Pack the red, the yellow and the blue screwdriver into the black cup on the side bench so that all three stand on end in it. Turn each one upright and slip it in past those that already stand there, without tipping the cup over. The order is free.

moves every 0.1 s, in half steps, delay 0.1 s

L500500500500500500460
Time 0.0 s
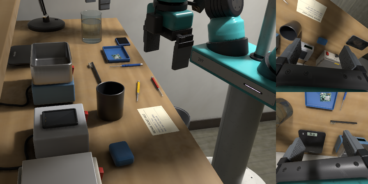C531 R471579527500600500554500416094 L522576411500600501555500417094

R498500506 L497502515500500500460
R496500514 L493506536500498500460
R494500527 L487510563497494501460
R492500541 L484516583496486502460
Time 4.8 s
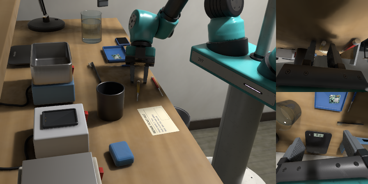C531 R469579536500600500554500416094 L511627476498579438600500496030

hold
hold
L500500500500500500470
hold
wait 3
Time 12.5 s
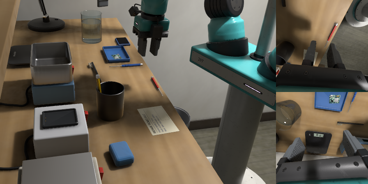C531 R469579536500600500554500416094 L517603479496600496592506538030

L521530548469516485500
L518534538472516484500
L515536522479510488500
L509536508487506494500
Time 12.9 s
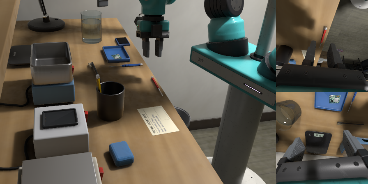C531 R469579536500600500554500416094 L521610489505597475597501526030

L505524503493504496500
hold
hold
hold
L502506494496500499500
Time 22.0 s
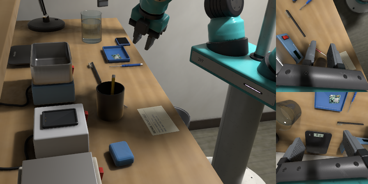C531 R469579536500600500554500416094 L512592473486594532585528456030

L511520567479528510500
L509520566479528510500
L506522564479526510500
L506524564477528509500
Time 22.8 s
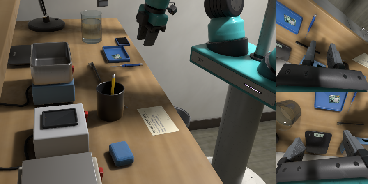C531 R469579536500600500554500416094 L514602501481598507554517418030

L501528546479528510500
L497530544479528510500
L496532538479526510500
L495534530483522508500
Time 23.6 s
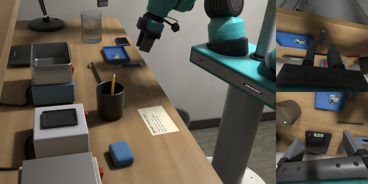C531 R469579536500600500554500416094 L513614515470595492527500404030

hold
L495506497498500506500
L489514495497500512500
L487518494496500517500
L489518498495500518500
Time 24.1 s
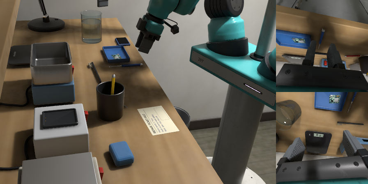C531 R469579536500600500554500416094 L512615514466594490527500404030

L491520496496502521500
L489522498496502524500
L491526496495500526500
L491530499495500526500
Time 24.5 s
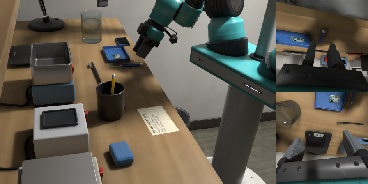C531 R469579536500600500554500416094 L510619513452587487526500404030

L491532499496502521500
L494528498498502511500
L497520498499500504500
L498510499
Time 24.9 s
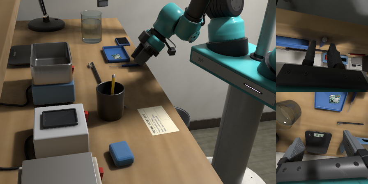C531 R469579536500600500554500416094 L508626513441579484526500403030

hold
hold
L502500501500500500470
hold
hold
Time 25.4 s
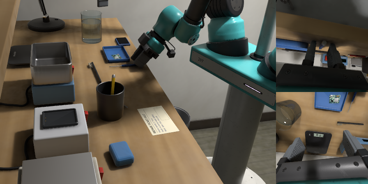C531 R469579536500600500554500416094 L508627513440578484526500404030

hold
hold
hold
hold
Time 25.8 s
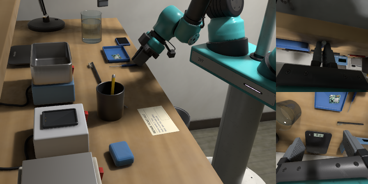C531 R469579536500600500554500416094 L508627513440578484526500404007

hold
L498484499500502500500
L498468496498504499500
L495452489490510493500
L492446483482518491500
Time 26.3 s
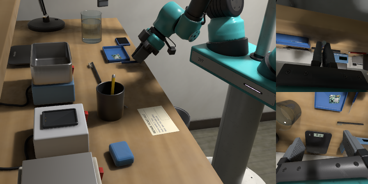C531 R469579536500600500554500416094 L508623512441579484524498403007

L492450480478522490500
L492460480474524488500
L492466483474526485500
L492468480476526486500
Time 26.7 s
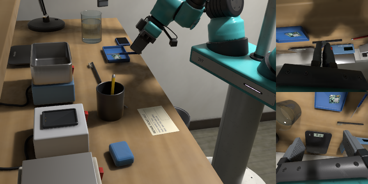C531 R469579536500600500554500416094 L506613508445581481506481402007

L491468477474526488500
L490470475474524488500
L490470475474524488500
L490472472476526486500
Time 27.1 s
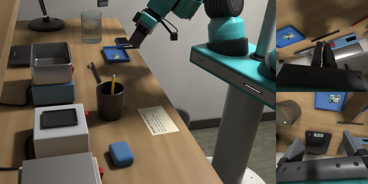C531 R469579536500600500554500416094 L504606503449583476484464408007

L490472467474526485500
L489472466473526487500
L492472466474526488500
L491472463474526488500
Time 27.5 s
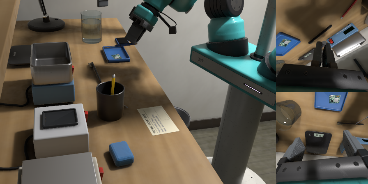C531 R469579536500600500554500416094 L502600496452583471462451422007

L489474462476526486500
L489476462476526486500
L490476460474526488500
L489476459474526488500
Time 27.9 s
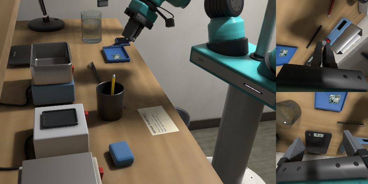C531 R469579536500600500554500416094 L500594488454582466443443441007

L487478458474524488500
L490480457474524488500
L491480456474526488500
L489480455476526486500
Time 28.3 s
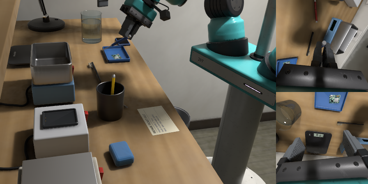C531 R469579536500600500554500416094 L497590478454579459428440465007

L489482455476526486500
L490482453474526488500
L492484454474526488500
L491486456474524488500
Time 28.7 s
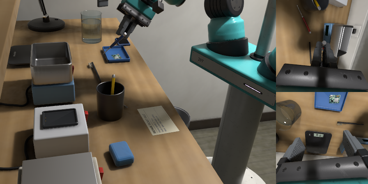C531 R469579536500600500554500416094 L495586468454576454418444491007

L489486455474524488500
L490486453476526486500
L490488453476526486500
L492488454474526488500
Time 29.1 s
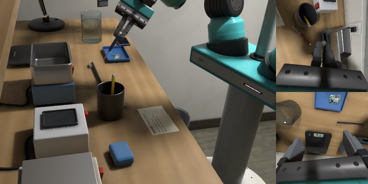C531 R469579536500600500554500416094 L493583458452572450413454518007

L492490454476524489500
L492490454476526489500
L490492450476526486500
L489492445477524487500
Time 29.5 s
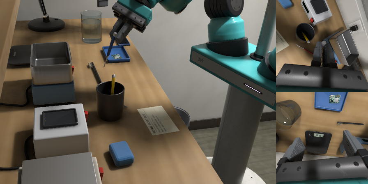C531 R469579536500600500554500416094 L492581448448567447415468542007

L486494445482518491500
L489496452489512495500
L492498473
L498500489
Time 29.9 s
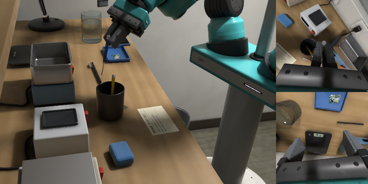C531 R469579536500600500554500416094 L489580437446564446419479555007

hold
hold
L497500498496500495500
L492500494491500489500
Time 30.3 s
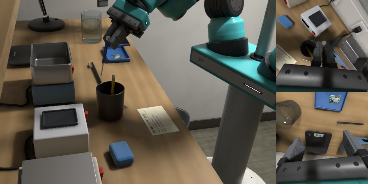C531 R469579536500600500554500416094 L489580436446564446419479555007

L488502492486500481500
L488504492482502476500
L491516492484502477500
L490530493486500481500
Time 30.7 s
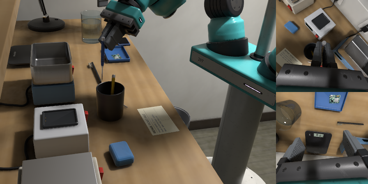C531 R469579536500600500554500416094 L487581435455566440418497558007

L490548493492500490500
L494562498498500496500
L498566499
L498562499
